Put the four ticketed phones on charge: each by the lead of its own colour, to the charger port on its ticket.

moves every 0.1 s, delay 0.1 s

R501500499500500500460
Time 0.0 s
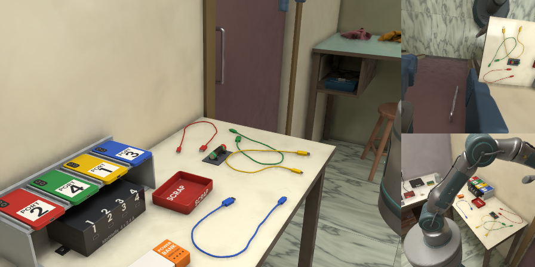C524 R562539569500600500434500425090e610447491

R497505490499499500460
R491514475496498500460
R484523458493501502460
R481530448491505505478
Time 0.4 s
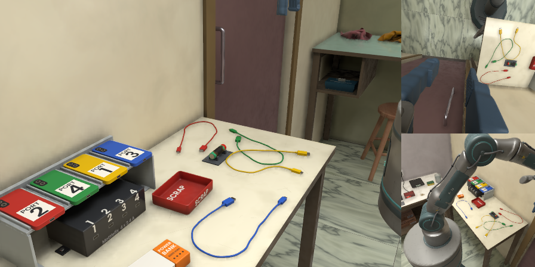C524 R561541565500600498435498424059e609447490

R479531443490512509500
R478531445490519513500
R478528448490525514500
R480527451490527513500
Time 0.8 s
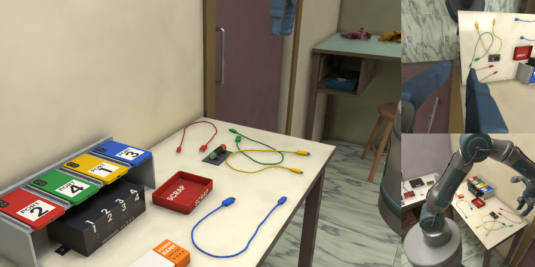C524 R551555541485598485423479440037e609445485

R480527452490528511500
R480527452490529509500
R480528451490530506500
R480529450491530504500
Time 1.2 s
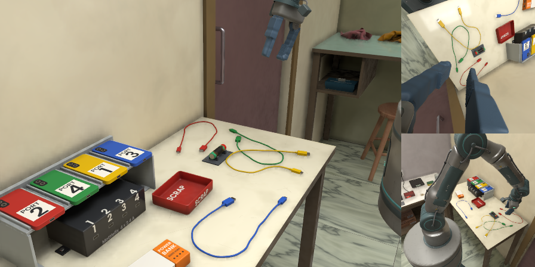C524 R544564525468593482411463471037e610442481

R480532447492530502500
R479533445493530500500
R479534444495528497500
R479534444497526495500
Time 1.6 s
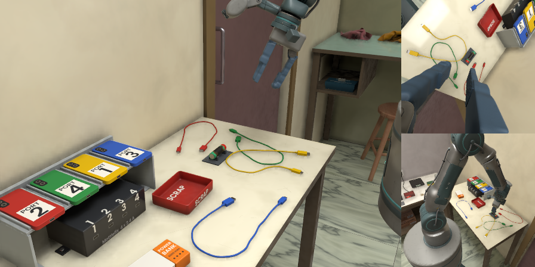C524 R535578501458590488410461519037e604442475

R480534445499525494500
R481534445501524493500
R482533447503522493500
R483531450504520493500
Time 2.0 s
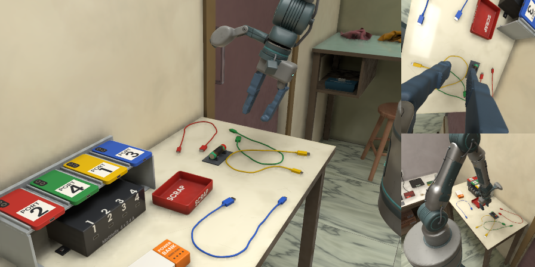C524 R526592479465594501419469549037e590446465

R484530453505518494500
R482530451506517495500
R481532447506514496500
R480533445505509496500
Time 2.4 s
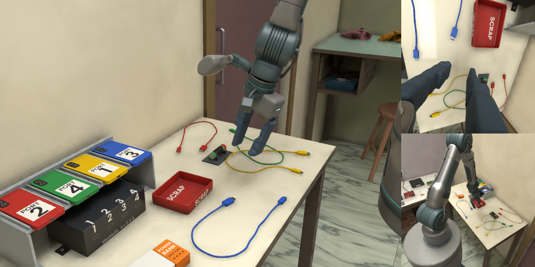C524 R519604460475595516431471567037e575454449

R482533450503503497500
R486532463501499498500
R492527477500497500500
R497516490
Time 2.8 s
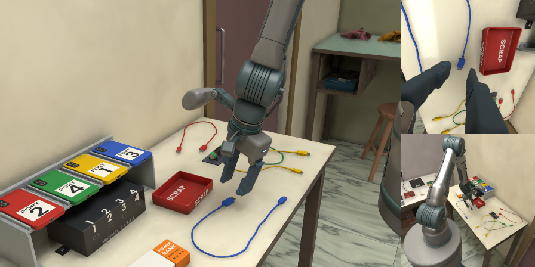C524 R513616443480596522433471569037e563467433

hold
hold
hold
hold
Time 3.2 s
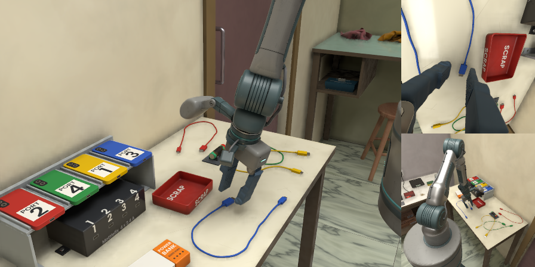C524 R512620440479596521432471567037e560470431

hold
R502500500
hold
R502500500
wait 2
R498508503500501500489
R494515506500503500500
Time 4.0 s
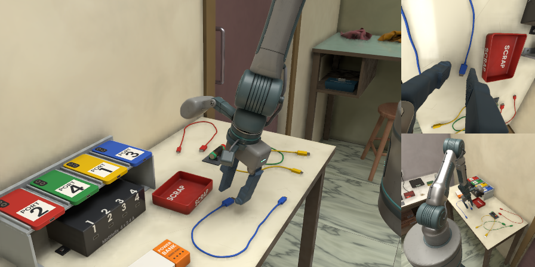C524 R512620440479596521432471567037e560470431

R494519506
R496515503
R500509500
R501503500
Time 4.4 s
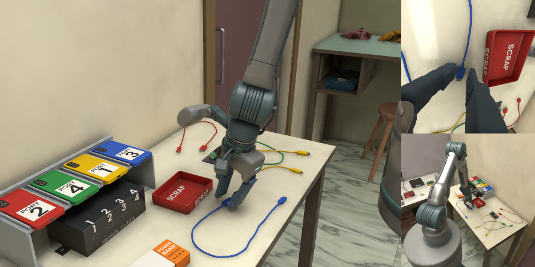C524 R510626442480596521434471569026e556476432

hold
hold
hold
R501501500
R501503500
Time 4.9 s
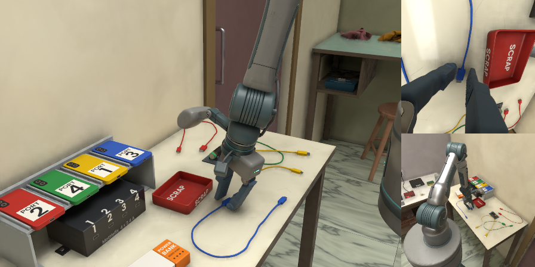C524 R510627442480596521434471569026e556476432

R501504500
R501505500
R501505500
R501505500
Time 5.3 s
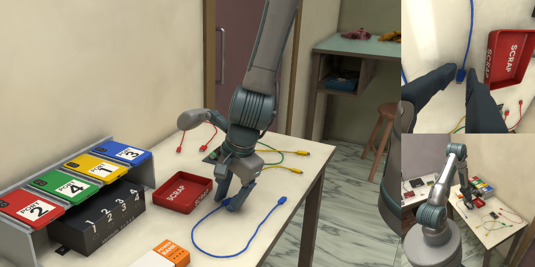C524 R510628442480596521434471569026e555478432

R501500500
hold
hold
hold
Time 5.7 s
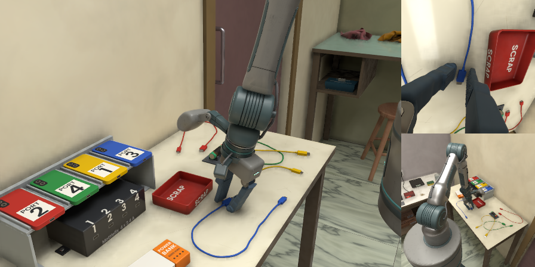C524 R510628442480596521434471569026e555478432

hold
hold
R501500499500500500493
R502500498
R502501498
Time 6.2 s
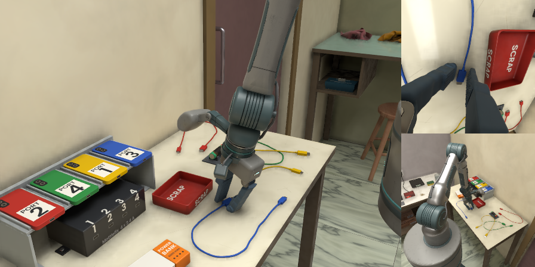C524 R510628442480596521434471569025e555478432

R502503499
R501504500
R501503500
R501502500
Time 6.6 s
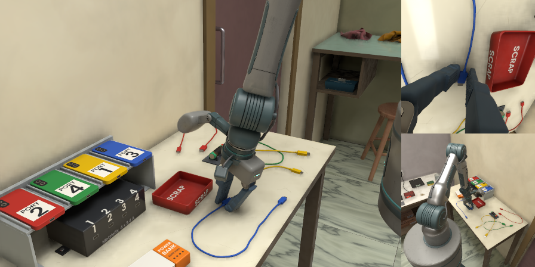C524 R510629441480596521434471569018e555478431

hold
hold
R500501502
R498500503
R498501503
